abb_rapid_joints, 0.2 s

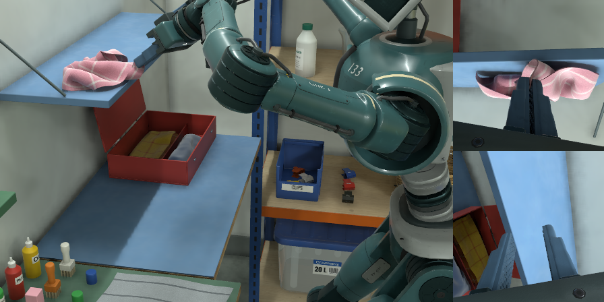R joints 132 40 -105 111 -109 72 -16, 544 -147 439, 82 0 -57, 57 1 82, 32. L joints 117 32 -90 105 -112 76 -123, 553 70 421, 78 -13 -61, 28 95 15, 2. Torso joints 382. Base. Camera 151 1265 799, 17 -89 -42, -98 -19 0
T_ROB_R: MoveAbsJ [131.8,40.4,-105.1,110.8,-108.8,71.8,-15.8], vmax, fine, tool0;
T_ROB_R: g_MoveTo 31.5;
T_ROB_L: MoveAbsJ [116.6,32.2,-89.9,104.9,-112.1,75.6,-123.2], vmax, fine, tool0;
T_ROB_L: g_MoveTo 1.7;
Set_torso [381.7];
Set_base [0.0,0.0,0.0];

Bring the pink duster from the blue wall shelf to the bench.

T_ROB_R: MoveAbsJ [131.7,39.9,-105.0,110.6,-108.9,72.0,-15.5], vmax, fine, tool0;
T_ROB_L: MoveAbsJ [116.4,32.4,-88.7,104.6,-111.6,77.2,-116.0], vmax, fine, tool0;
T_ROB_L: g_MoveTo 0.0;
Set_base [0.0,0.1,0.0];
